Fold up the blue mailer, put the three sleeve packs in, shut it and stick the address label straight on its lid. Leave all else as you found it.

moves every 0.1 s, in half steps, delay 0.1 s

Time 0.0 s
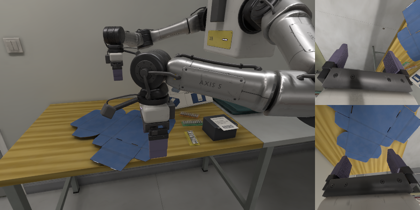C523 R452549448500600500520500402094e477511525 L496561336500600500480500598094e575523318

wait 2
R500494500 L500494500
R500484500e500484500 L500484500e500484500
R500472500e500470500 L500472500e500470500
R500462500e500462500 L500464500e500462500
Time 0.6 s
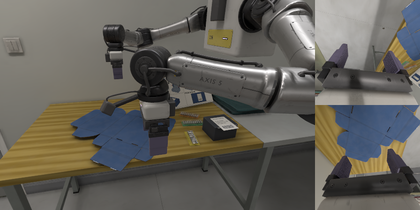C523 R452546448500600500520500402094e477510525 L496559336500600500480500598094e575522318

R500456500e500460500 L500456500e500460500
R498448501e499454498 L500448500e499456498
R500452500e500456500 L500452500e499456498
R500460500e500460500 L500458500e500460500
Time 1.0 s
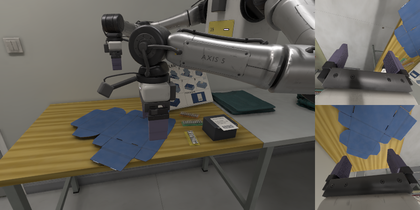C523 R452536448500600500520500402094e477501525 L496548336500600500480500598094e575513318

R500466500e500462500 L500464500e500462500
R500464500e500462500 L500464500e500462500
R500462500e500462500 L500462500e500462500
R500462500e500462500 L500464500e500462500
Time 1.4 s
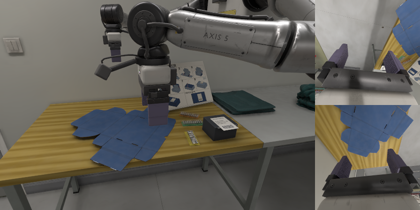C523 R452527448500600500520500402094e477492525 L496540336500600500480500598094e575504318

R500462500e500462500 L500462500e500462500
R500464500e500462500 L500462500e500462500
R500462500e500462500 L500462500e500462500
R500462500e500462500 L500464500e500462500
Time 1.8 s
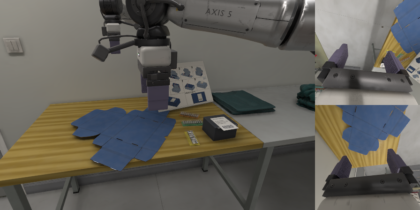C523 R452519448500600500520500402094e477483525 L496532336500600500480500598094e575496318

R500462500e500462500 L500464500e500462500
R500464500e500464500 L500462500e500462500
R500464500e500464500 L500464500e500464500
R500464500e500464500 L500464500e500464500
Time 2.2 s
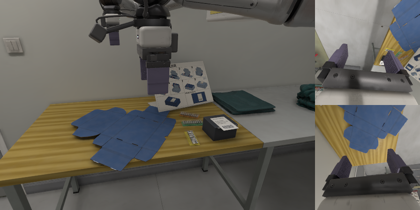C523 R452511448500600500520500402094e477475525 L496523336500600500480500598094e575487318

R500466500e500464500 L500466500e500464500
R500472500e503468500 L500472500e501466502
R500484500e503478500 L500482500e500476503
L500494500
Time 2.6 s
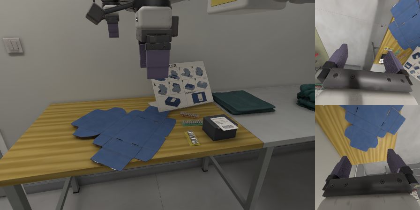C523 R452504448500600500520500402094e477467525 L496517336500600500480500598094e575479318

hold
R500498500
hold
hold
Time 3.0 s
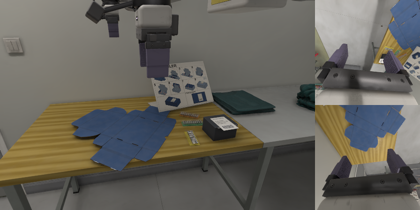C523 R452504448500600500520500402094e477467525 L496516336500600500480500598094e575478318

hold
B502500503
B505500509
B509500516
B513500523
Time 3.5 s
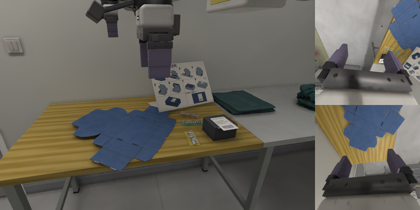C523 R451504445500600500522500402094e476466523 L497516334500600500478500598094e576478318

B517499530
B521499536
B525499542
B530497548
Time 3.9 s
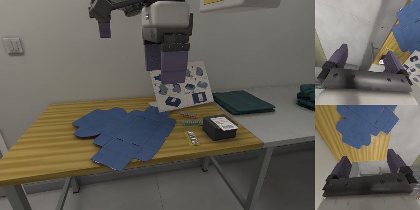C523 R445504430500600500531500405094e464466512 L502517325500600500469500595094e582478316

B534495554
B538493559
B541491563
B545488567
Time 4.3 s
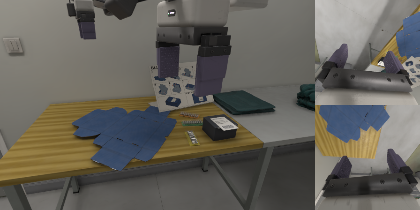C523 R437504405500600500547500412094e442466489 L511516310500600500453500588094e591478315

B548485572
B551481575
B552476578
B553472580
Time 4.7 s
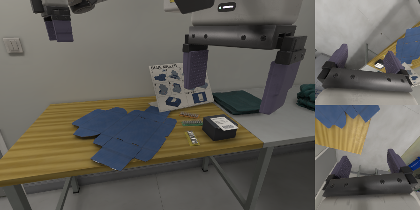C523 R429504373500600500565500424094e417466457 L522516297500600500435500576094e599478319

B553468581
B553464583
B551461583
B548457583
